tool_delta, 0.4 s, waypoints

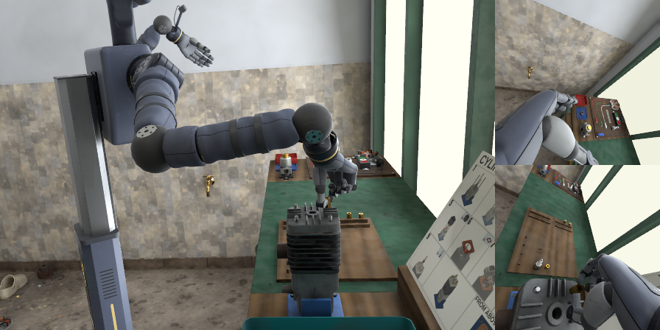R 151 333 875, -1 100 0, 54 0 84, 9, tips 18 30 106, 18 64 108, 6 43 74, -10 40 66, -21 39 60. L -158 21 1869, 82 54 -17, 1 -32 -95, 96, tips 15 12 123, 21 -106 124, 4 -106 125, -13 -107 122, -28 -104 102. Base. Camera 576, -2 26 97, 100 7 0

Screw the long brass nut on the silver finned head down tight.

R501503500500500397501t500500500i500500500m500501499r500500500l501500499 L500500500 B500500500
